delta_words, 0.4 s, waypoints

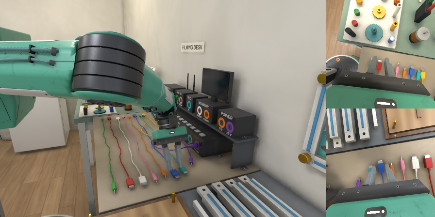R 40 363 549, 16 90 -40, -93 0 -37, 28. L -336 305 1098, -15 90 40, 93 -1 36, 23. Camera 400, 0 29 96, 100 -1 0

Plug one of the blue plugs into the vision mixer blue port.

R left 2 down 23 away 3 cw 2 L right 0
